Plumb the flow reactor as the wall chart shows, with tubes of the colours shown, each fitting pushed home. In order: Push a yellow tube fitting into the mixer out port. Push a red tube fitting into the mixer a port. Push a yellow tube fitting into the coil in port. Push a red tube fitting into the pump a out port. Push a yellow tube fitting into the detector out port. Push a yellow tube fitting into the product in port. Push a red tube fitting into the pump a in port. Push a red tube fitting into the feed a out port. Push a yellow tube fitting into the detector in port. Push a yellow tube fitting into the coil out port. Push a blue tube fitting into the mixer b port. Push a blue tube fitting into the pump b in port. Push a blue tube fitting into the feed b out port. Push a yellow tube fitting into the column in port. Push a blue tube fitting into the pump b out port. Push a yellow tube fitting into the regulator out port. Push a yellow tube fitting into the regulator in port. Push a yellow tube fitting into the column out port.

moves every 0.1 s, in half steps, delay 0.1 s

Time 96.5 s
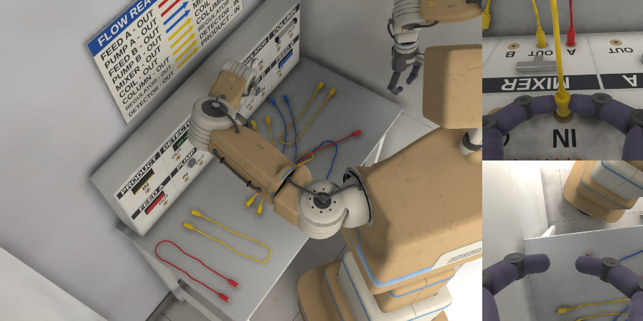C560 R591792472514598485427500431022t500480630i500519630e624702455 L457808459469592523440500420007t500512629i500488630e466718397

L486492509
L484492511
L481492513
L482494511
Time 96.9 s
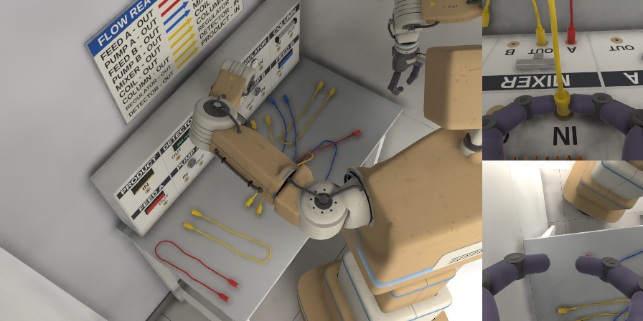C560 R591792472514598485427500431022t500480630i500519630e624702455 L456808460469592524440500420007t500512629i500488630e466719397

L486492508
L488492508
L493494505
L495494503
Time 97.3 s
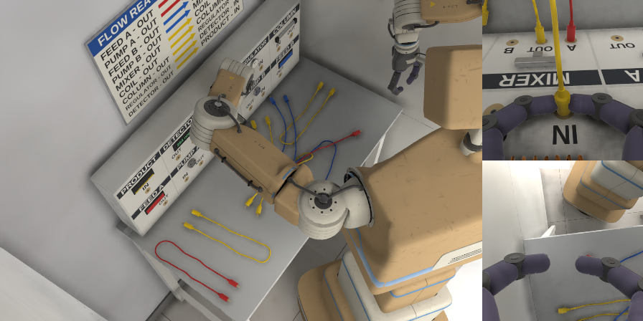C560 R591792472514598485427500431022t500480630i500519630e624702455 L456808460469592524439500420007t500512629i500489630e466719397

hold
hold
hold
L498494500t500483488i500526480
L503492496t500492495i500514492
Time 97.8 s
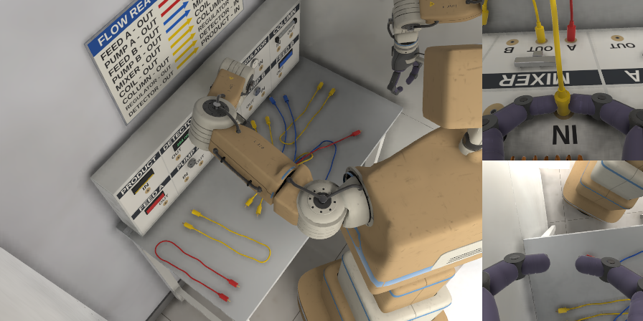C560 R591792472514598485427500431022t500480630i500519630e624702455 L456808460469592524440500420007t500512629i500488630e466719397

L507484495t500501500i500501500
L513476494t500503500i500498500
L527466499500502500500t500504500i500495500
L546462507500508500500t500506500i500492500
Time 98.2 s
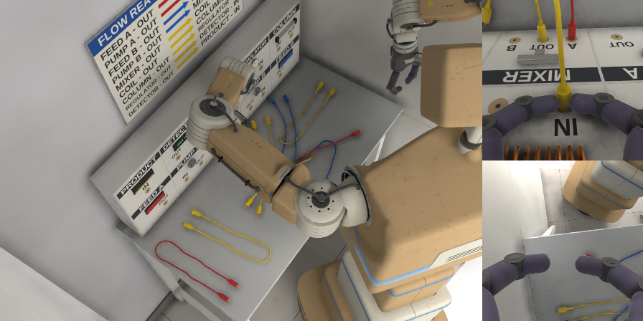C560 R590792472514598485427500431022t500480630i500519630e625701455 L457805460469592524440500420010t500515630i500488630e466717396

L565464521502524502500
L577472533502540502500
L585480543502548502500e528486524
L587486544502550502500e531488527
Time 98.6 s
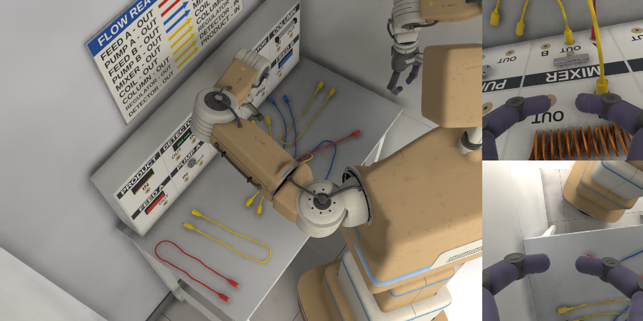C560 R591792472514598485427500431022t500480630i500519630e625701456 L470799465473591531425500434022t500520630i500481630e468714398

L592494539504552503500i500500501
L592502530504550503500
L594514520504550501500
L593522512504550501500
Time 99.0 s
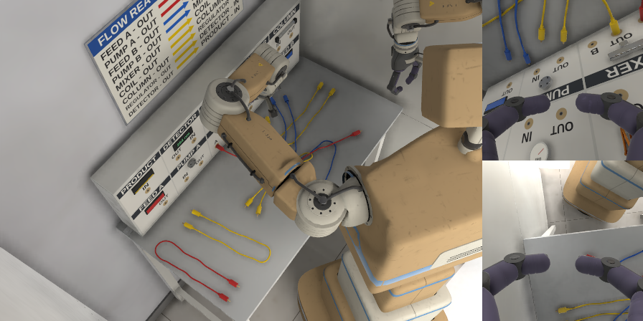C560 R591792472514598485427500431022t500480630i500519630e625701455 L488799474484590540407499464023t500520630i500481631e473712403

L593532504504550501500
L588536497504550499500e514524513
L589542491504552499500e514528513
L588542489504550499500e516530513
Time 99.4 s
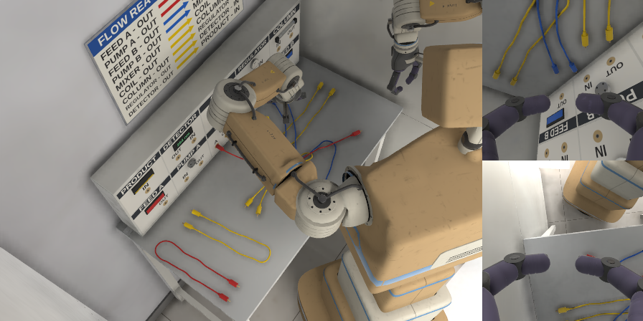C560 R591792472514598485427500431022t500480630i500519630e625702455 L510808475501589546400500504022t500520630i500481631e477718406

L588542489504550499500e520532514
L587542491504550499500e524534515
L587544491504552499500e528536516
L585542492505550497500e537534519
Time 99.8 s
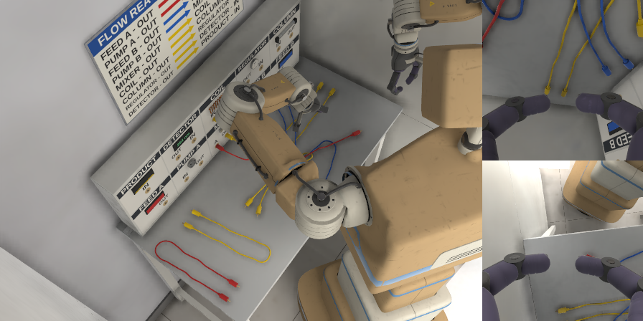C560 R591792472514598485427500431022t500480630i500519630e625702455 L526816474516588545406499534022t500520630i500481631e481723409

L587544491503550496500e543538521
L585540492503550496500
L585544490502550498500
L585546490505550497500
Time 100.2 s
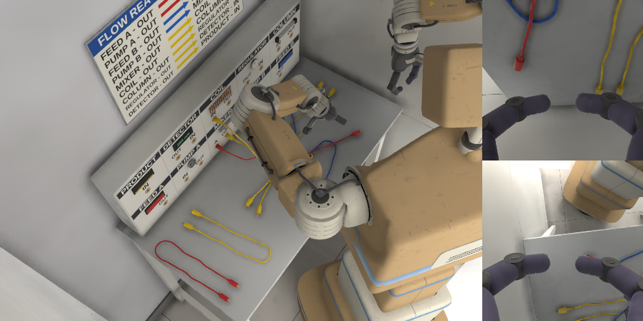C560 R591792472514598485427500431022t500480630i500519630e625701455 L546827472535587536427500569022t500520630i500481631e491731413

L581548491505548497500
L575550492503546496500
L562544494502538498500
L544536494502526498500e558550497
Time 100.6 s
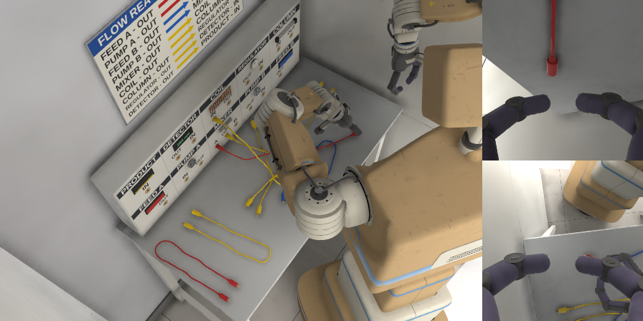C560 R591792472514598485427500431022t500480630i500519630e625701455 L560836471546585526450500587022t500520630i500481631e502739415

L523520496500514500500e536536493
L507504495500504500500e515516497
hold
hold
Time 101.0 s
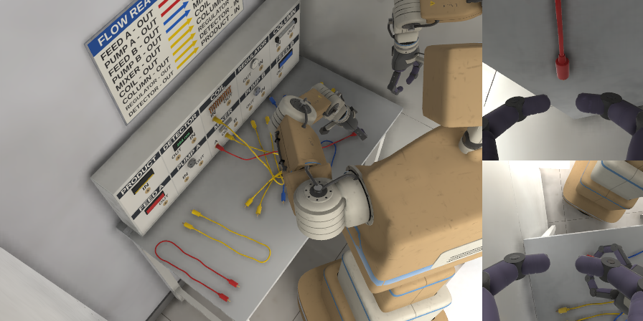C560 R591792472514598485427500431022t500480630i500519630e625701455 L565840470548585522459500591022t500520630i500481631e509745415

hold
hold
L498496498
L496496497
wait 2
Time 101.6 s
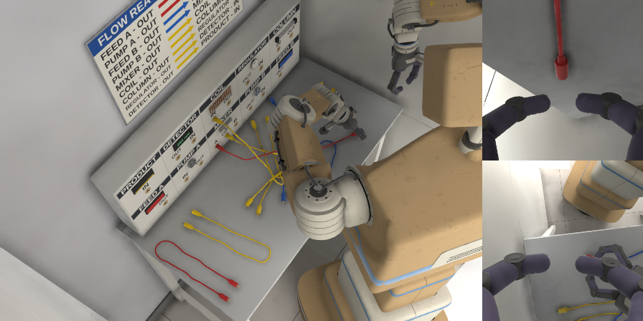C560 R591792472514598485427500431022t500480630i500519630e625701455 L564840471548585522459500591022t500520630i500481631e509745415

hold
L497524495t500498500i500503499
L495548495t500493497i500510495
L497550493t500497499i500505498
L499534494t500493497i500511495
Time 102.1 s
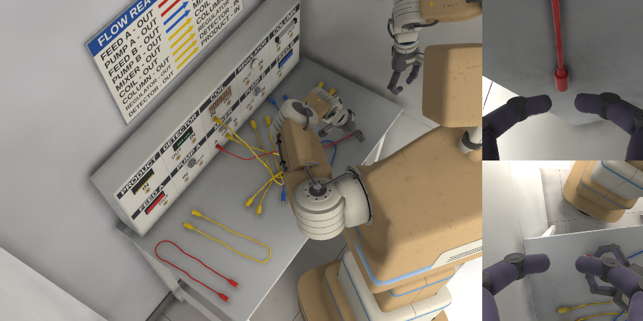C560 R591792472514598485427500431022t500480630i500519630e625701455 L564846470548585522459500591013t500516628i500486628e513751413

L501516496t500502502i500496503
hold
Lt500504503i500493504
hold
